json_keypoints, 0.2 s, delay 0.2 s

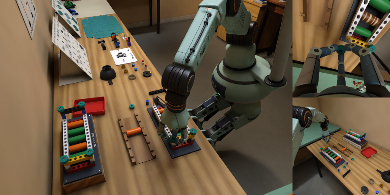R 451 395 101, 0 0 -100, -100 8 0, 19, tips 0 -18 146, 15 8 147, -15 8 146. Base. Camera 647 838 683, -17 -75 -64, -97 25 -3
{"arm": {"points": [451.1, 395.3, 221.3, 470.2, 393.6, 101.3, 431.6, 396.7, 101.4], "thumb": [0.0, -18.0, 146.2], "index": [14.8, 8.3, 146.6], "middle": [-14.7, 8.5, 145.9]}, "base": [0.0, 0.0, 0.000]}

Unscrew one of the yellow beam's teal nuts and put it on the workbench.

{"arm": {"points": [470.4, 427.7, 191.5, 478.2, 418.8, 71.5, 462.7, 436.7, 71.5], "thumb": [0.0, -2.6, 138.7], "index": [-4.4, -5.3, 134.6], "middle": [3.4, -2.3, 134.9]}}
